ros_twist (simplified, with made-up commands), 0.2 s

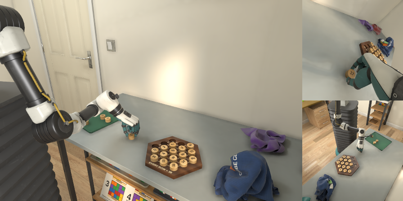R 328 -453 804, 0 0 -100, 12 -99 0, 15, tips 15 24 124, 15 65 126, 7 43 72, -10 40 63, -21 39 57. Base. Camera -492 -715 1359, 90 18 -40, 19 -98 -1

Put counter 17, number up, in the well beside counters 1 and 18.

twist: {linear: {x: 0.001, y: 0.002, z: -0.001}, angular: {x: 0.00, y: 0.00, z: 0.00}}
gripper: {position: 0.000}
thumb: {thumb_x: 0.000, thumb_y: 0.000, thumb_z: 0.000}
index: {index_x: 0.001, index_y: -0.005, index_z: -0.002}
middle: {middle_x: 0.000, middle_y: 0.000, middle_z: -0.006}
ring: {ring_x: 0.000, ring_y: 0.000, ring_z: -0.006}
little: {little_x: 0.003, little_y: 0.000, little_z: -0.012}
cmd_vel: {linear: {x: 0.000, y: 0.000}, angular: {z: 0.00}}
